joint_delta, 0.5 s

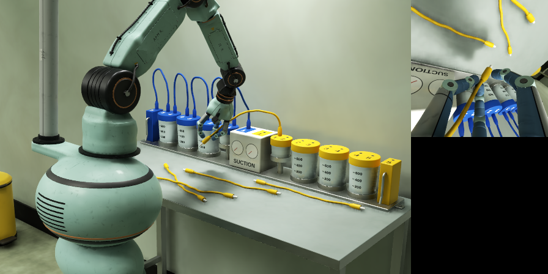R joints 2 37 105 41 38 -124, 502 77 139, 6 39 -92, 2 92 39, 19, tips 0 -10 147, 29 17 146, -9 5 147. Torso joints 315. Base. Camera -986 -1175 676, 73 63 -27, 65 -76 0

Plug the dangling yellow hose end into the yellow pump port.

R496522462457551532499i500500500m500500500
